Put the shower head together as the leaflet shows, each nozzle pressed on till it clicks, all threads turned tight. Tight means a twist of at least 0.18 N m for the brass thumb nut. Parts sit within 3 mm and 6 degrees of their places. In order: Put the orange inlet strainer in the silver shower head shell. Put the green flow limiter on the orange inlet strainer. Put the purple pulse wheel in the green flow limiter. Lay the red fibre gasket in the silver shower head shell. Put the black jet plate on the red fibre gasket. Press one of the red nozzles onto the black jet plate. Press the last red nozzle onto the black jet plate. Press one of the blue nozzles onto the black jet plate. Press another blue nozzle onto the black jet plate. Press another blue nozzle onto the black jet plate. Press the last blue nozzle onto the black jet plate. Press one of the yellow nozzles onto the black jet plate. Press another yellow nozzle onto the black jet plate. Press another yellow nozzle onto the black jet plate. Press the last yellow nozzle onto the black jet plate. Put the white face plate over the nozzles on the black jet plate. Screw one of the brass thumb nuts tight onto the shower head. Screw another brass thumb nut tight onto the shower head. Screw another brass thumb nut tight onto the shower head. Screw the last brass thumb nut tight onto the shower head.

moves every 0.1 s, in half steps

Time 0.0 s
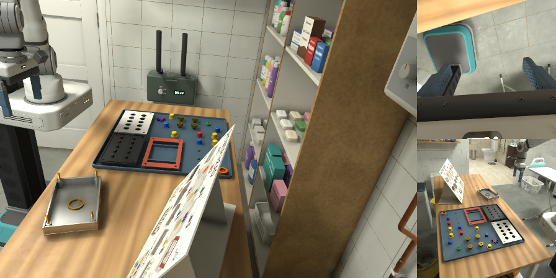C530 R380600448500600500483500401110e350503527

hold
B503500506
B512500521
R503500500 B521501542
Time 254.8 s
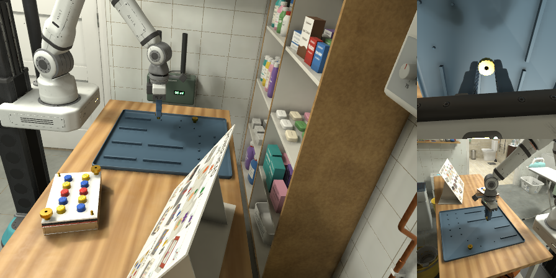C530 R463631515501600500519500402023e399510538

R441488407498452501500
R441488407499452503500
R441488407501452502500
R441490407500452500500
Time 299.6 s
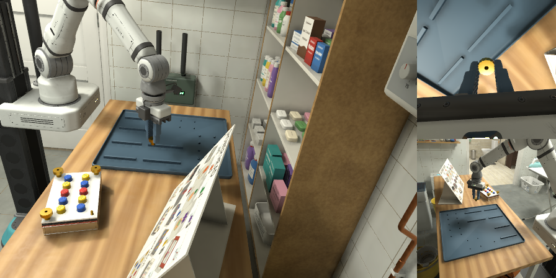C530 R467627460500600500578500438023e405522511

R461494398498456501500
R461492398497456499500
R463494397499458498500
R463494397500458500500
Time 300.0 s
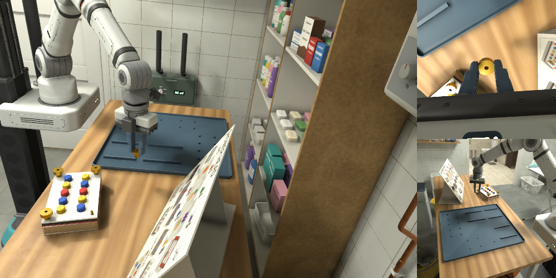C530 R459625438501600500594500465023e402527500

R463496397498456501500
R461496398498456501500
R461496398500456500500
R463496397500456500500
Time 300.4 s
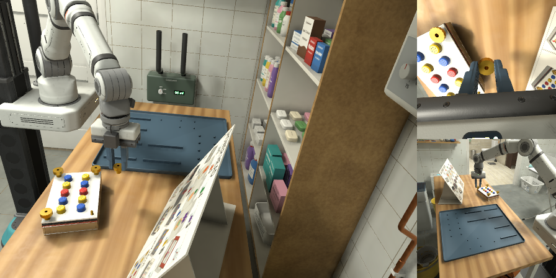C530 R451625416500600500600500496023e400536488

R464500399500458500500
R464502403499460498500
R467506417497464499500
R475508436498472501500
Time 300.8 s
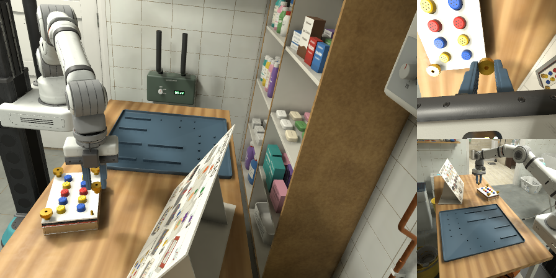C530 R443625396501600500597499525023e398549476

R487504464498484501500
R495502487500494500500
hold
hold
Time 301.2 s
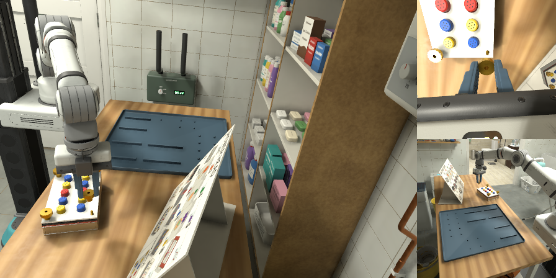C530 R442626392500600500595500532023e398554472

R504516500
R504532500
R503538501
R500530500
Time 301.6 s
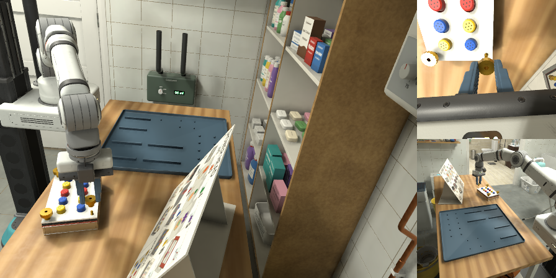C530 R442631391500600500595500532023e398556472

R500522500
R500520500
R500518500
R500514500
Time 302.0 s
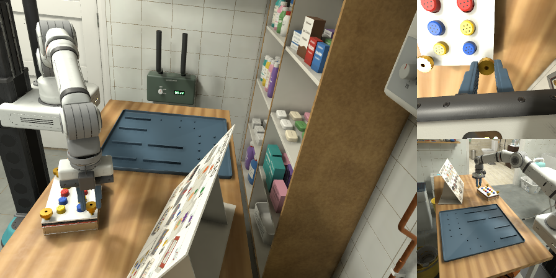C530 R442636391500600500595500532023e399557471

hold
hold
hold
hold
R503502501500516500500
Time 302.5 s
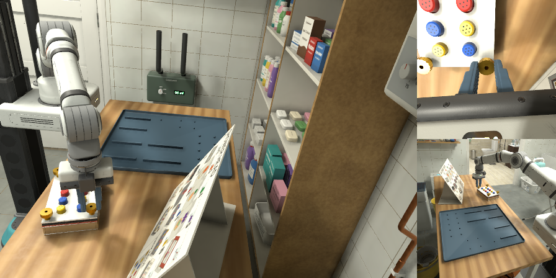C530 R442636391500600500595500532023e399558471

R503502501500538500500
R503502501500570500500
R503502501500598500500
R503502501500612500500
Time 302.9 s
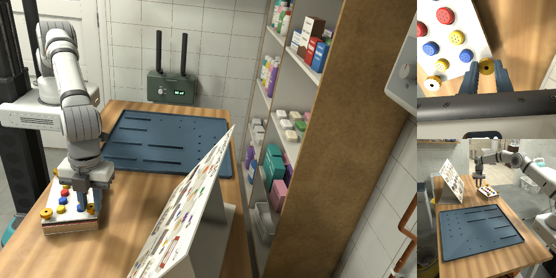C530 R442636391500600500599500487023e399558471

R503502501500614500500
R503502501500616500500
R503502501500616500500
R503502501500616500500
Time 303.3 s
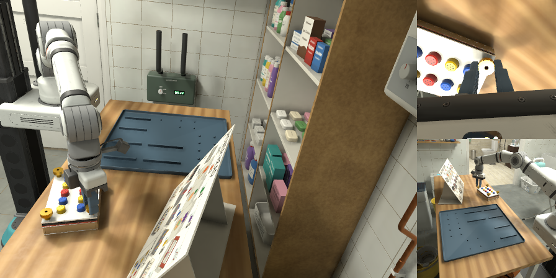C530 R442636391500600500557500418023e399558471

R503502501500614500500
R503502501500614500500
R503502501500616500500
R503502501499616498500
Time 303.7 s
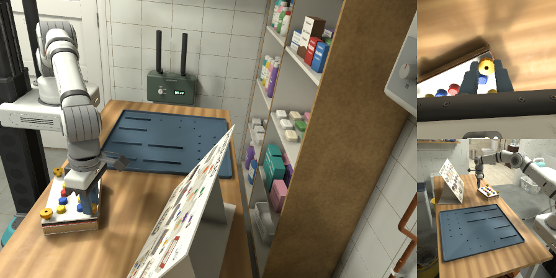C530 R442636391500600500478500402023e399558471

R502502499499616498500
R502502499500616500500
R502502499500614500500
R502502499500614500500
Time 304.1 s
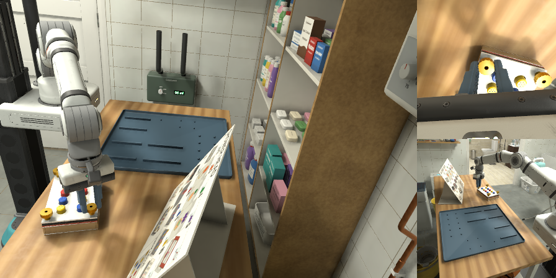C530 R442637392500600500413500450023e399558471

R502502499499616498500
R502502499499616498500
R502502499500614500500
R502502499500614500500
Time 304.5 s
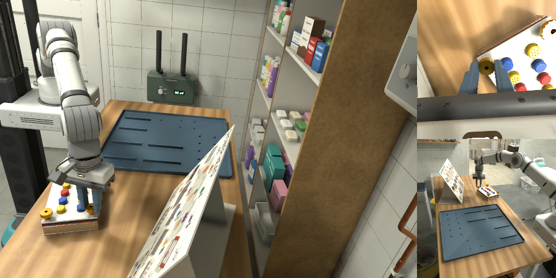C530 R442637392500600500405500531023e399558471

R502502499499614498500
R502500499499614498500
R502500499499614498500
R502500499499614498500
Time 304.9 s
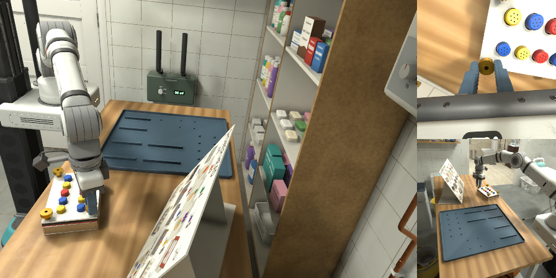C530 R442637392500600500458500591023e399558471

R502500499499614498500
R502500499500614500500
R502500499500614500500
R502500499499614498500
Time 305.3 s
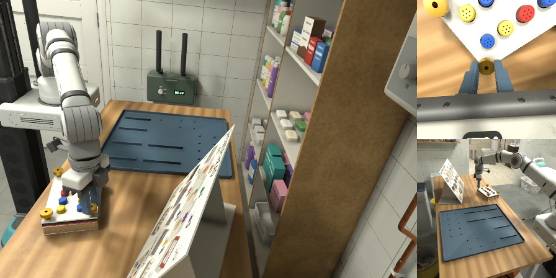C530 R442637391500600500539500592023e399558471

R500500500499608498500
R502500499500568500500
R502500499500526500500
hold
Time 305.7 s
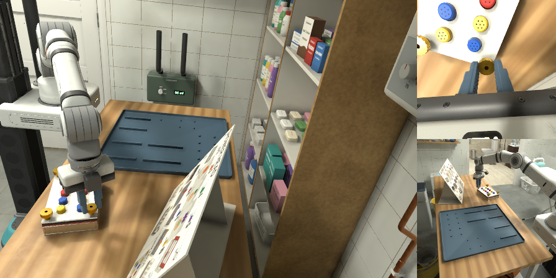C530 R442637391500600500579500561023e399558471

hold
R503500501500500500510
R501500502500500500508
R500500500
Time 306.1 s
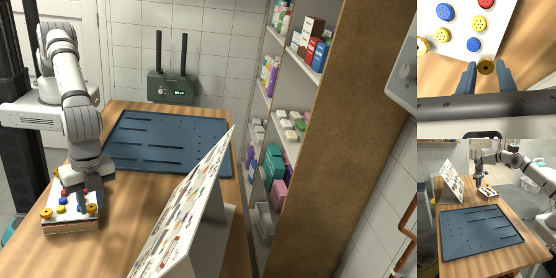C530 R442637392500600500579500561033e399558471

hold
R500500500500496500500
R500500500500482500500
R500500500500464500500
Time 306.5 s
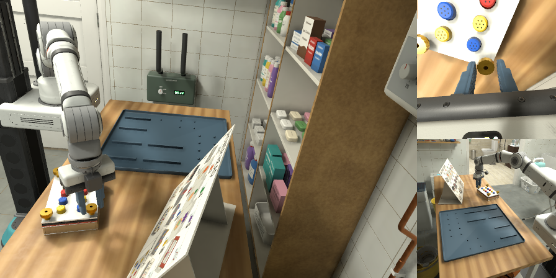C530 R442637391500600500576500565031e399558471

R500498500500432500500
R500500500500404500500
R500500500500390500500
R498500501500388500500
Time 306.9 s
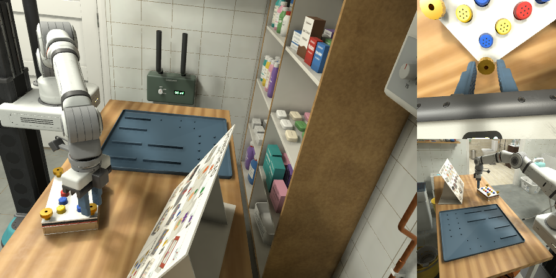C530 R442637391500600500524500597031e399558471

R498498501500386500500
R500498500500386500500
R500500500500388500500
R500500500500388500500
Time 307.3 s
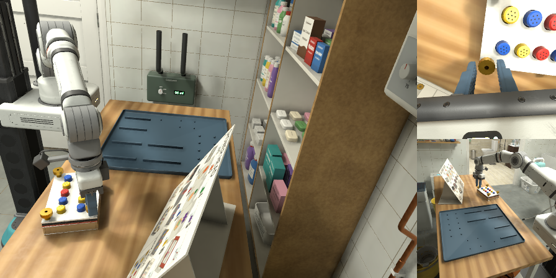C530 R442637391500600500445500584031e399557471

R500500500500386500500
R500498500500386500500
R500500500500388500500
R500500500500388500500
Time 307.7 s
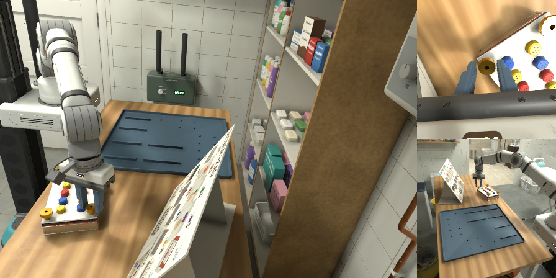C530 R442637392500600500401500517031e399557471

R500500500500386500500
R500498500500386500500
R500498500500388500500
R500500500500388500500
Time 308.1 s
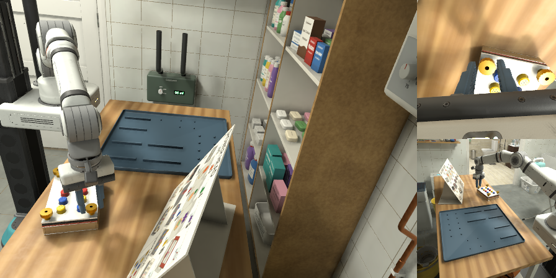C530 R442636392501600500421500439031e399557471

R500500500500386500500
R500500500500386500500
R500500500498386501500
R500500500498388501500
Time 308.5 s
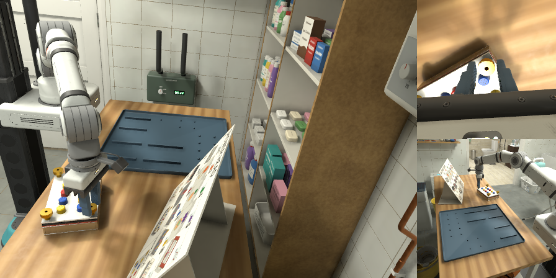C530 R442637391501600500491500400031e399557471

R500500500500388500500
R500498500500388500500
R498500501500386500500
R500500500498386501500
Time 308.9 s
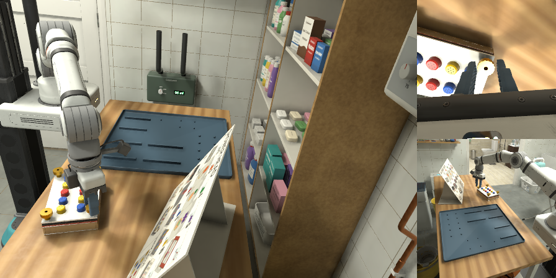C530 R442637392501600500567500426031e399557471

R500500500500386500500
R500500500500394500500
R500500500500434500500
R500498500500474500500
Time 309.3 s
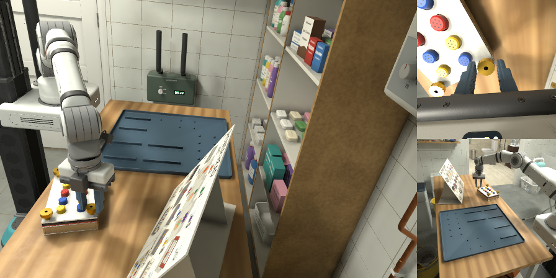C530 R442637391500600500599500486031e399558471

hold
hold
R498500501500502500487
hold
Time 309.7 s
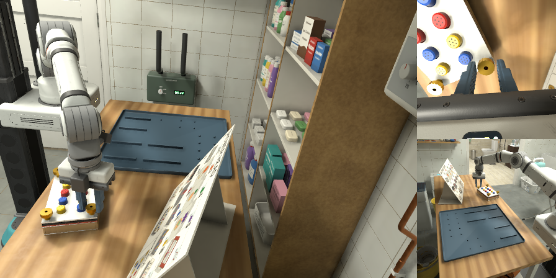C530 R442637392500600500599500487027e399558471

R500500500
hold
R502500499500502500500
R502500499500516500500
R502500499500536500500
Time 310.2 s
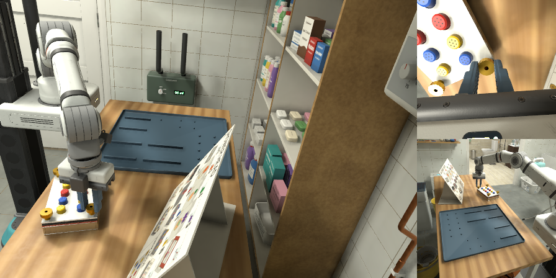C530 R442637392500600500599500483023e399558471

R502500499500568500500
R502500499500596500500
R502500499500612500500
R502500499500614500500
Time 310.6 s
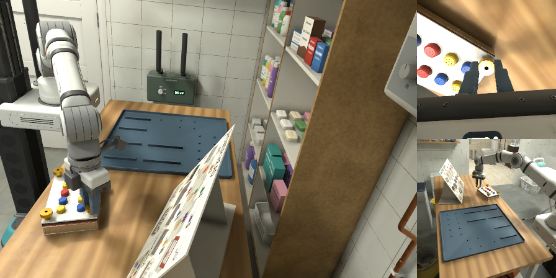C530 R442637392500600500570500429023e399558471

R500500500500614500500
R500500500500614500500
R500500500500614500500
R500500500500614500500
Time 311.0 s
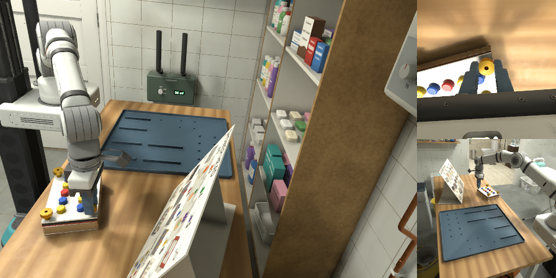C530 R442637391500600500496500400023e399557471

R500500500500614500500
R500500500500614500500
R500500500500614500500
R500500500500612500500
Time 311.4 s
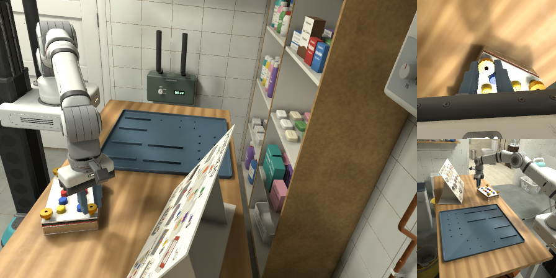C530 R442637391500600500423500436023e399557471

R500500500500612500500
R501500502500614500500
R501500502500614500500
R501500502500614500500
